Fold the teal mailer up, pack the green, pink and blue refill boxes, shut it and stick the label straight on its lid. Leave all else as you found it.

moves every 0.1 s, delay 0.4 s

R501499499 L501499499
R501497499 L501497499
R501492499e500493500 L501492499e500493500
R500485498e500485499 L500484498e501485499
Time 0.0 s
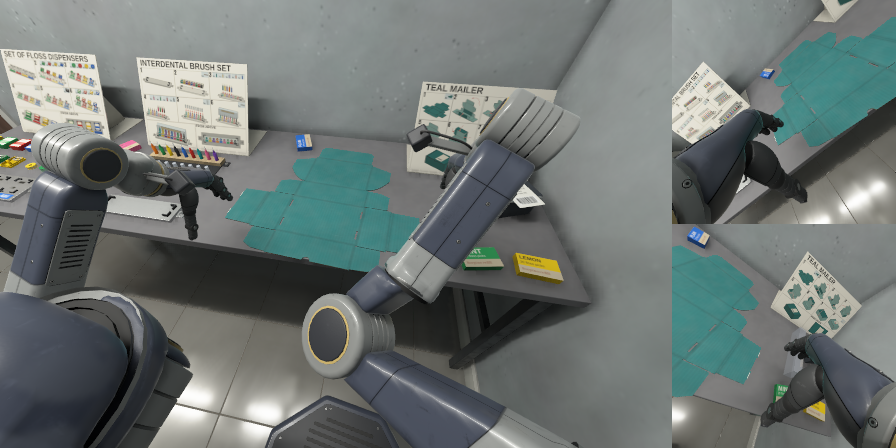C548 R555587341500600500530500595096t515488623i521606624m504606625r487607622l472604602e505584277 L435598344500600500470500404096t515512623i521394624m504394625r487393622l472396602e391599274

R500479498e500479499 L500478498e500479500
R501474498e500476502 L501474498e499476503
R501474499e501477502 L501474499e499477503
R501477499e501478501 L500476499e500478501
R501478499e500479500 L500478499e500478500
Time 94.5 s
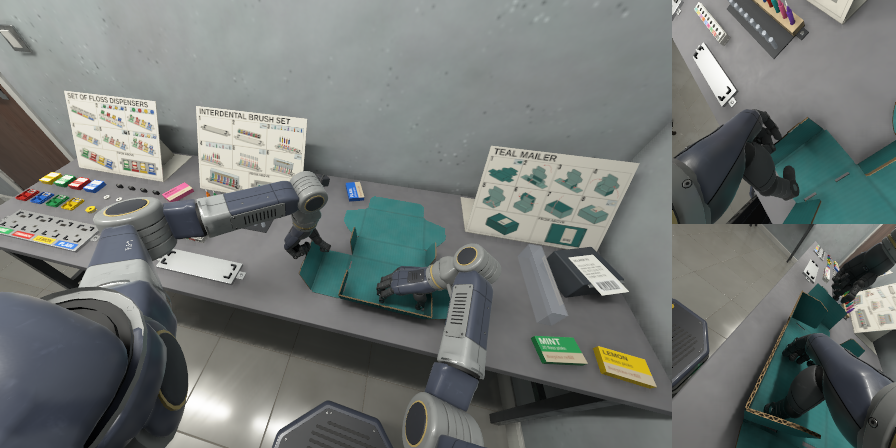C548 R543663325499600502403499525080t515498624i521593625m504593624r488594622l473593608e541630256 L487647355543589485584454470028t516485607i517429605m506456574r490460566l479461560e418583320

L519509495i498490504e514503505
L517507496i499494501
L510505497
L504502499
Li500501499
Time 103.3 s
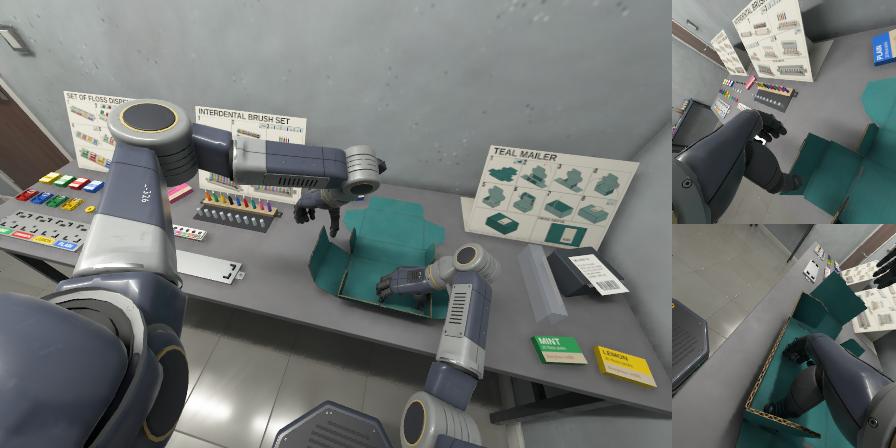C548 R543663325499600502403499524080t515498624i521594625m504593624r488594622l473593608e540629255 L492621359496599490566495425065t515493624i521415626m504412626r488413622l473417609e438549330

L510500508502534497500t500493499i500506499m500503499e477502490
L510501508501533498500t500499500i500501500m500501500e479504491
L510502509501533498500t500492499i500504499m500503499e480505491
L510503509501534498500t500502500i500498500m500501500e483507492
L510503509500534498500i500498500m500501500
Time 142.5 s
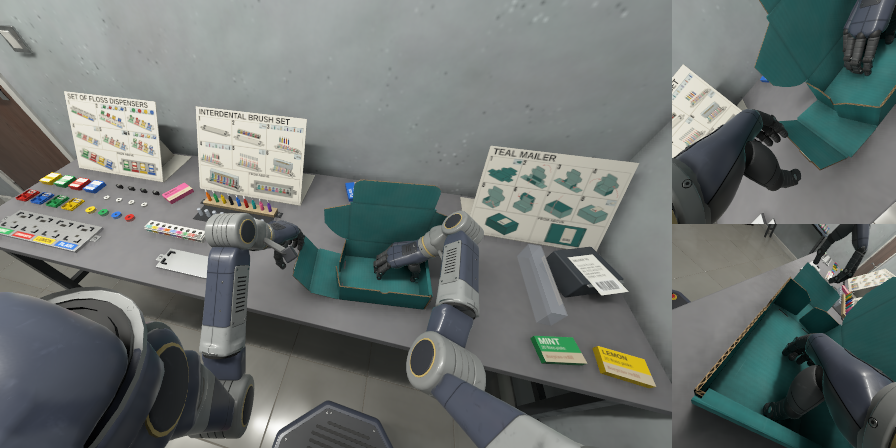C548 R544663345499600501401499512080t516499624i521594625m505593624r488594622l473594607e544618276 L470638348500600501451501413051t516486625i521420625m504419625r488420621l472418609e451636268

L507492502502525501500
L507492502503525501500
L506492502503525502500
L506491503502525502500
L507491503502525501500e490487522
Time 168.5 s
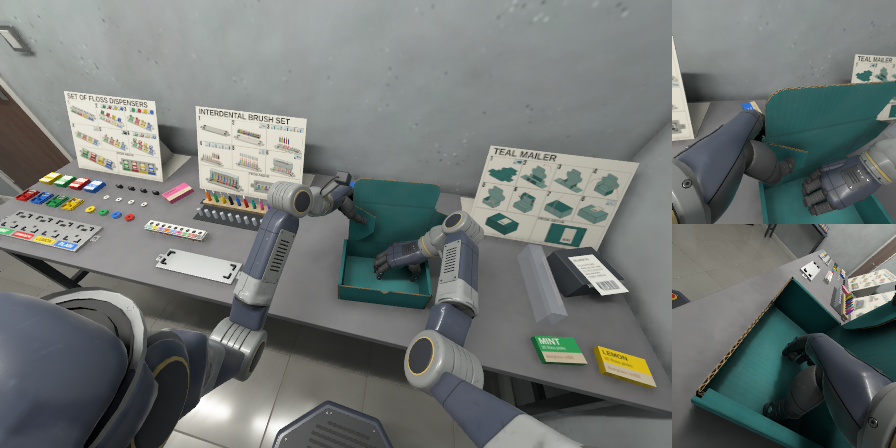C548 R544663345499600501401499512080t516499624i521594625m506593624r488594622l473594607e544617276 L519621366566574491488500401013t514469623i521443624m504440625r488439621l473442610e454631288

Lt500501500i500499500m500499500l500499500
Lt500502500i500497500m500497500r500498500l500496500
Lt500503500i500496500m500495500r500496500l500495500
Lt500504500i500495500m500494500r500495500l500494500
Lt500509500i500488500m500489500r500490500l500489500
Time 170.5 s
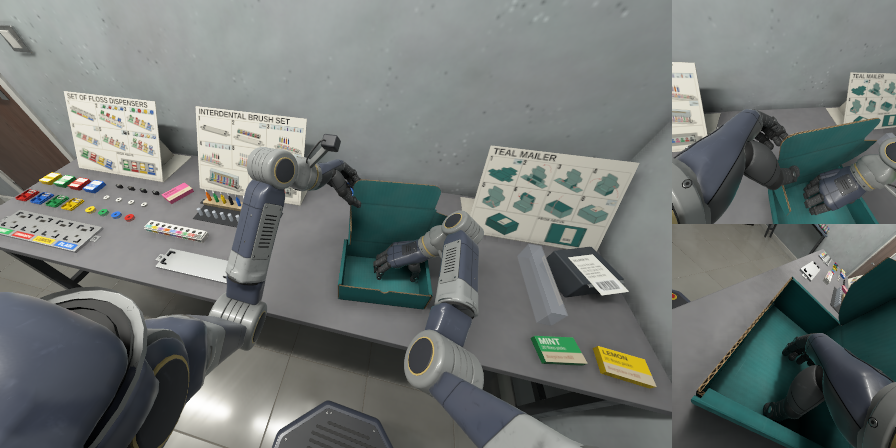C548 R544663345499600501401499512080t516499624i521594625m506593624r488594622l473594607e543617276 L513601366566574492488500401041t516482624i521427625m504427625r487426621l472424609e453625298

hold
L501500500
hold
hold
L501500500
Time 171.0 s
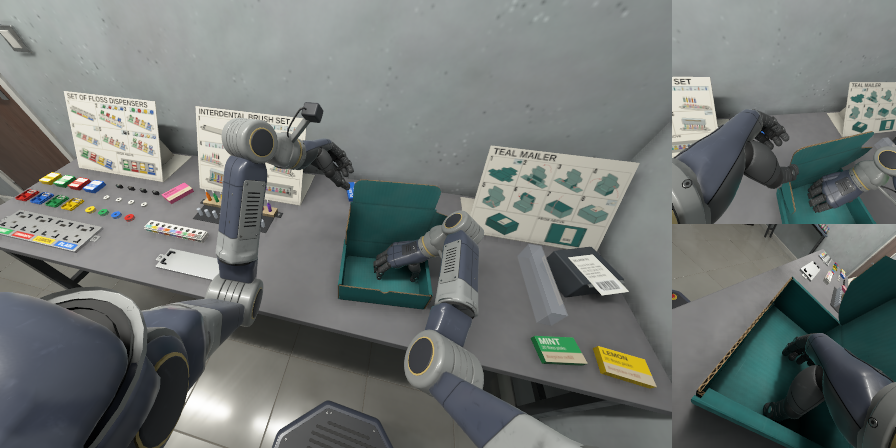C548 R544663345499600501401499512080t516499624i521594625m506593624r488594622l473594607e543617276 L506591367566574491488500401039t515480624i521427625m504427625r487426621l472424609e451619307

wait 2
R502499497i500499500 L497494476503505505500t500505500i500494501m500494500r500495500l500495500
R502483497 L494490453505511509500t500513500i500486501m500486500r500486500l500486500
R502463498t499502501m499499501r500499500l499500500 L495494445507515512500t500515500i500484500m500484500r500484500l501488500
R502449497i500499500m500498500r500498500 L497502447509518515500l501493499e486499499
R504445494500504501500 L502515457510519517500l500496499e481500496
R507448491500509502500t500501500m500499500e501494506 L507528470509520518500t500502500i500499500l500497499
R510459484500518505500e515511490 L510537479509521519500
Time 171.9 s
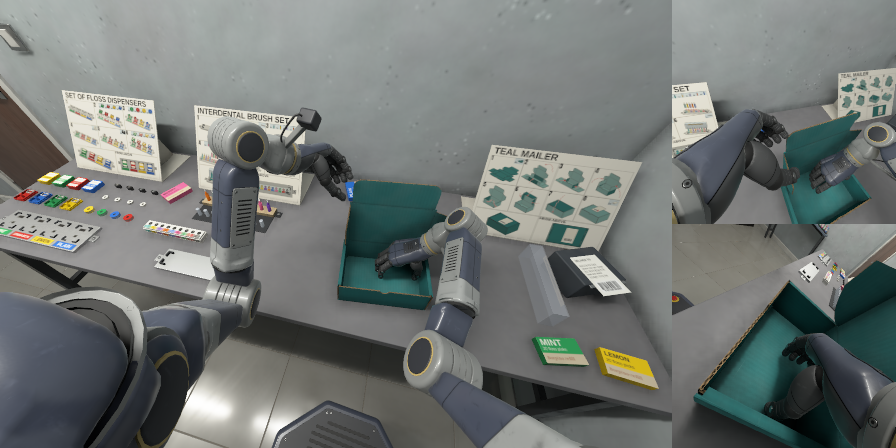C549 R544658343500600500401500512079t515500624i521593625m504594625r488594622l473594607e543617274 L504589353559580489477503403056t515488625i521417626m504418626r487417621l472413610e450619305

R512470476500525507500e520524477 L512540484510522518500
R512477472500528508500e511524473 L515542486510521517500
R511480474501530509500 L516544489510519516500
R512482480501530509500 L519545497508516512500
R514482486500529508500 L523546505505512508500
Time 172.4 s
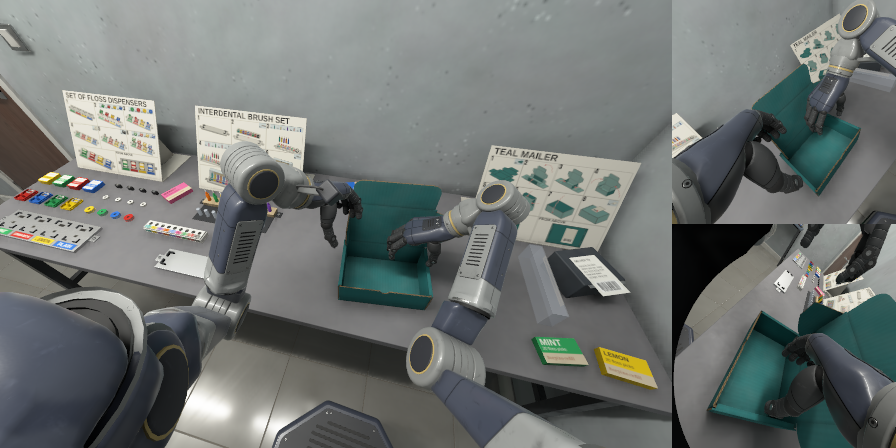C549 R548632338495600501405495532075t515502625i521592625m504592625r488593622l472592608e544616276 L506603336525596490441507419071t515496625i521410625m504410626r487409621l473408608e445621301

R517482493500529508500 L525544511502509504500
R519482499500529508500 L525542513501506501500
R520482505500529507500 L518541510500503499500
R522481510501529507500e493495506 L510541506
R523481515501530508500 L504541503
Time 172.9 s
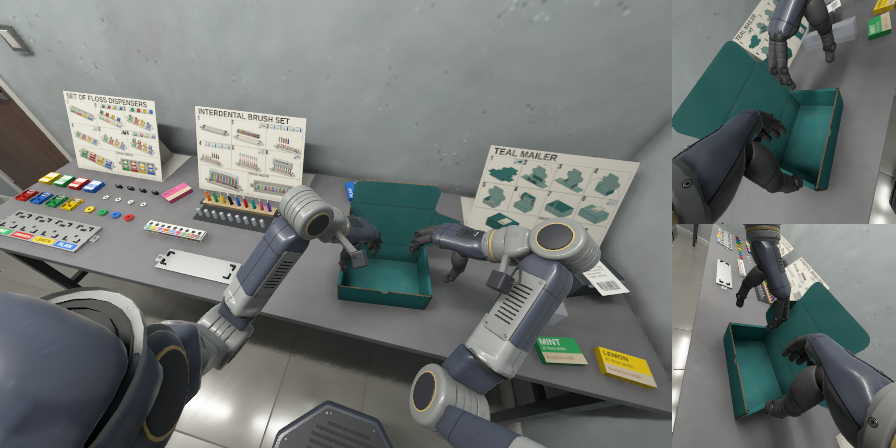C548 R554620328482598510439481577075t515502625i521592625m504592625r488592622l472592608e545626264 L516628335500600500419500442071t515496625i521410625m504410626r487409621l473408608e445628292

R522482520500528508500 L501538500501500499500
R520487530497522507500 L500523499
R516492539495515506500
R511498543493507505500 L500500500
R507502543492502504500
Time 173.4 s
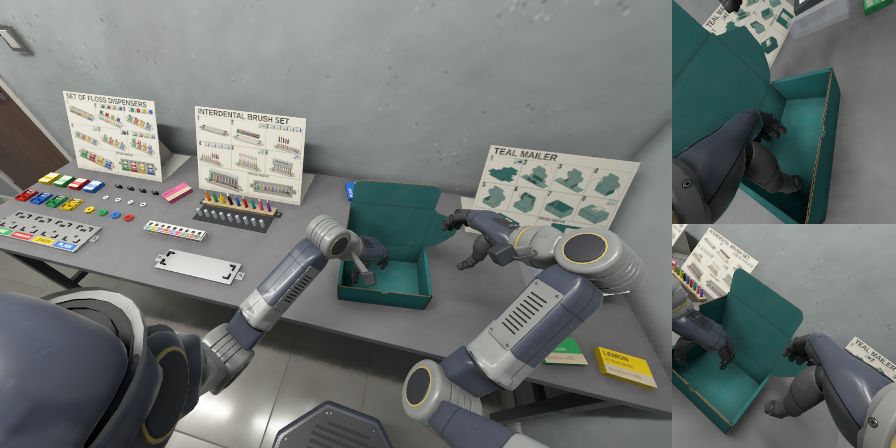C548 R566610334476594523493475597075t515502624i521592625m504592625r488592622l472592608e542624265 L522651339500600499416499446071t515496625i521410625m504410626r487409621l473408608e447632283

R505503543492500504500
R505503543493499504500e511470527
R505503543493499505500
R505506540493499505500
R503519526494499503500
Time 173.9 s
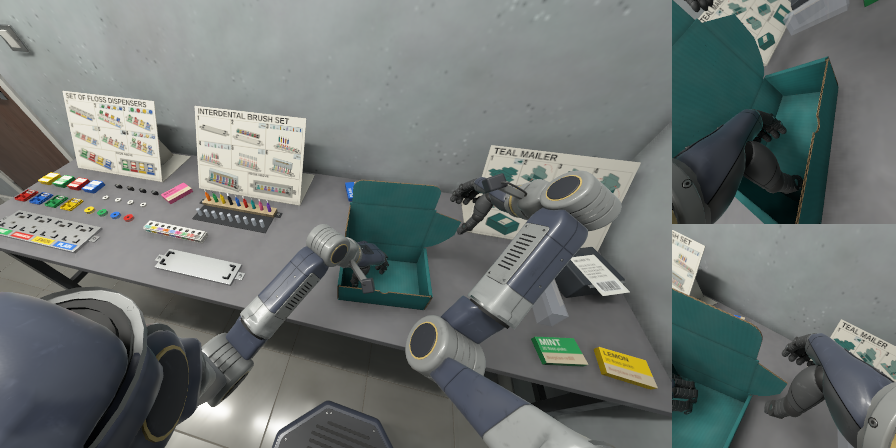C549 R573608356470594516514488598075t515502624i521592625m504592625r488592622l472592608e544613279 L522655339500600500416500446071t515496625i521410625m504410626r487409621l473408608e447633279

R501532510495500503500
R500538501496500503500
R499538498496500503500
R499539496496500502500
R499536496497500502500
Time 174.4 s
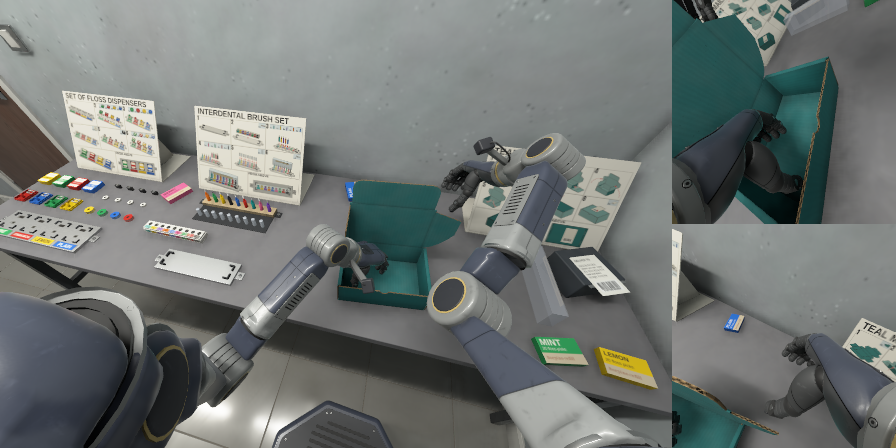C549 R575614375461592502513503599075t515502624i521592625m504592625r488592622l472592608e552598291 L522655339500600500416500446071t515496625i521410625m504410626r487409621l473408608e447633278

R499522498498500502500
R500507499
hold
hold
hold
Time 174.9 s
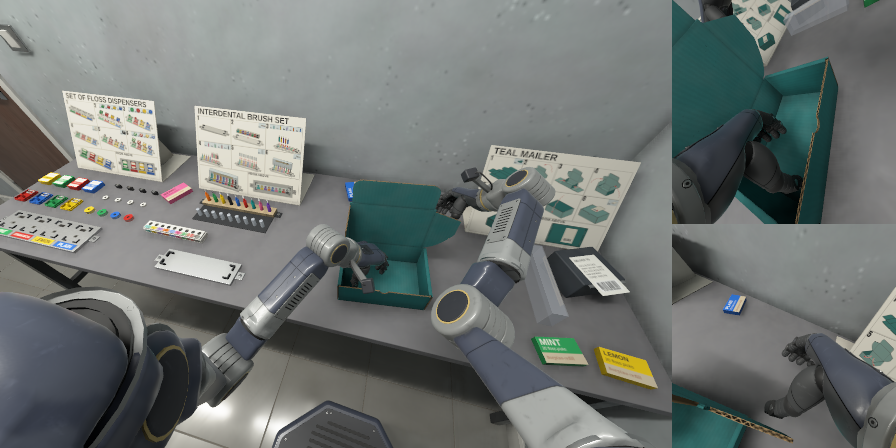C549 R574635374456590495512512599075t515502624i521592625m504592625r488592622l472592608e554603288 L522655339500600500416500446071t515496625i521410625m504410626r487409621l473408608e447633278

hold
L499499499
R500498498
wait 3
L498512498
L497524498500501500500
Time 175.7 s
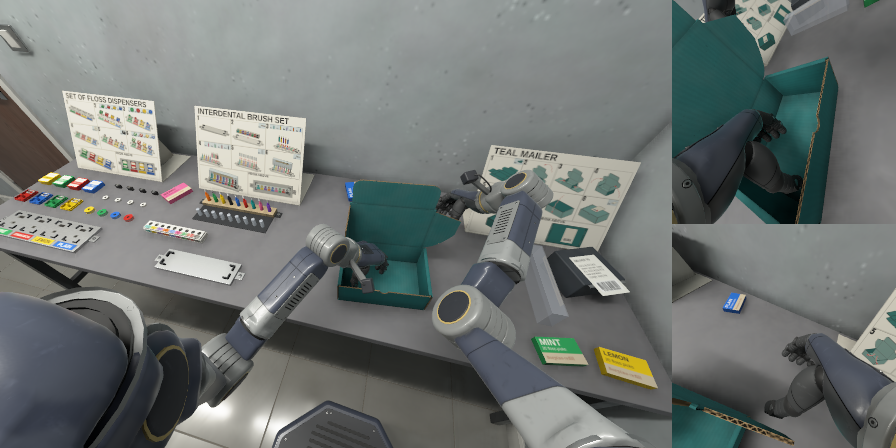C549 R574635374456590495512512599075t515502624i521592625m504592625r488592622l472592608e554603288 L522654339500600500416500446071t515496625i521410625m504410626r487409621l473408608e447633278

L498523498
L499516499
L500512499
L499513499
L499514499
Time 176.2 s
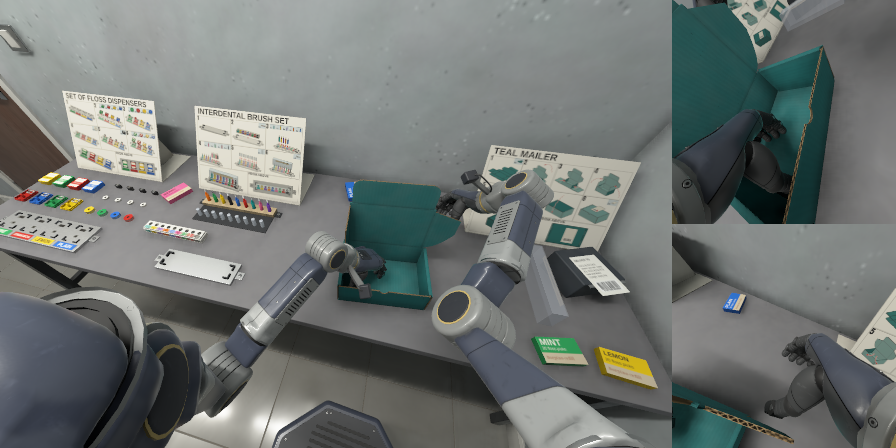C549 R574635374456590495512512599075t515502624i521592625m504592625r488592622l472592608e554603288 L521661339500600500415500447071t515496625i521410625m504410626r487409621l473408608e447634275

hold
L498514498
Lt500497500m499497501
R500500498t500504500i500494500m500496500r500496500l500495501
R499499485500501499500i500493500m500495500l500494501
R498499471t500504500i500493500m500495500r500495500l500495501e485518486 Li500499500m499496501
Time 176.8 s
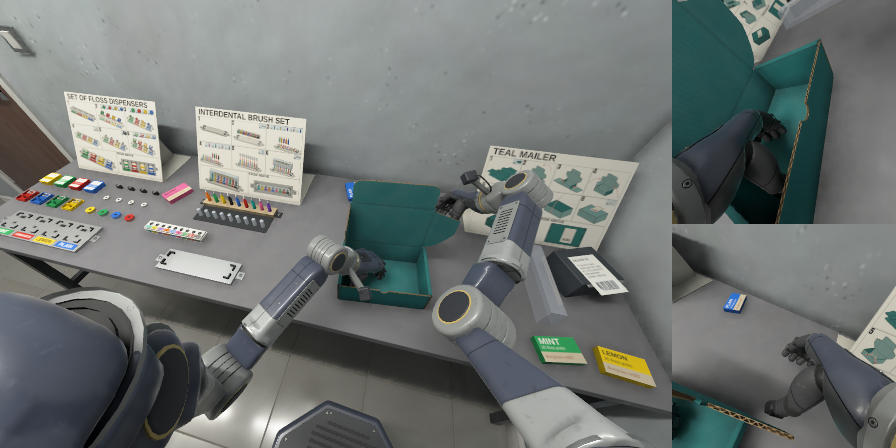C548 R575635374456590495512512599075t515502624i521592625m504592625r488592622l472592608e555603289 L522663340500600501415501447072t515498624i521411625m504412625r487409621l473408608e447634275

R494498468501500500500t500504500i500494500m500495500r500495500l500500499e483519484 Lt501496501
R488496471502500502500t500504500i500494501m500495500r500495500l499502498
R483493477503500504500t501503500i500494501m500495500r500495500l499503498 Lt501496501
R479489482504500506500t502503500i500495500m500495500r500495500 Lt501495501m499495502
R477484488505500507500t502503500i500495500m500495500r500495500l500497499
